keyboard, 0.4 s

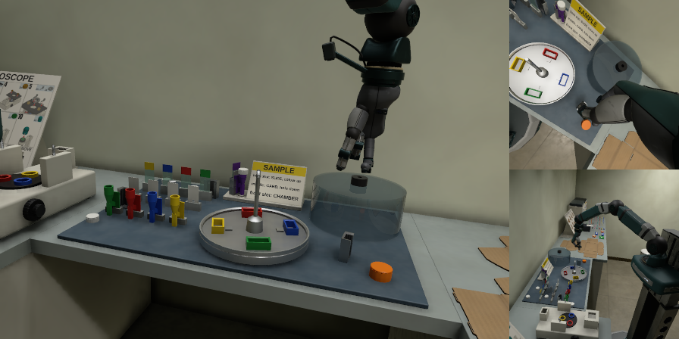R 178 140 574, -19 80 -57, 26 60 76, 0, tips 42 52 116, 20 42 63, 4 44 116. Base. Camera 313, 2 26 97, 100 -7 0

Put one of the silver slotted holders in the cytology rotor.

> f39
